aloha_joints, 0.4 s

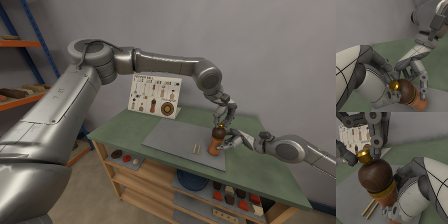R joints 45 64 -42 109 -91 35 -128, 576 -87 71, -13 80 -58, 99 16 1, 36, tips 14 24 134, 26 77 135, 8 77 135, -11 46 60. L joints 112 44 -90 92 -76 48 -158, 575 -82 180, 0 0 -100, -63 78 0, 21, tips 15 -32 134, 26 -68 135, 7 -69 135, -11 -44 71. Torso joints 597. Base. Head 17 30. Camera 141 24 461, 83 25 -50, 28 -96 0
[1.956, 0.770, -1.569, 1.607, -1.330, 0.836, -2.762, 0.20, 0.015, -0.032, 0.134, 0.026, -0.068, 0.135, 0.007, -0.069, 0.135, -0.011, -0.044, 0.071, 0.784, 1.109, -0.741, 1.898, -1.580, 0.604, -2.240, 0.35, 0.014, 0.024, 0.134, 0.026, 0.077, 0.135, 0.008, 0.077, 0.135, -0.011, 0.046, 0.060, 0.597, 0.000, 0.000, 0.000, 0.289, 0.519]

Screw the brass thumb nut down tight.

[1.955, 0.769, -1.569, 1.605, -1.329, 0.837, -2.765, 0.27, 0.015, -0.029, 0.134, 0.026, -0.073, 0.136, 0.007, -0.073, 0.135, -0.011, -0.044, 0.071, 0.781, 1.105, -0.746, 1.895, -1.585, 0.605, -2.241, 0.21, 0.016, 0.057, 0.123, 0.024, 0.059, 0.130, 0.006, 0.060, 0.129, -0.011, 0.046, 0.060, 0.597, 0.000, 0.000, 0.000, 0.288, 0.519]
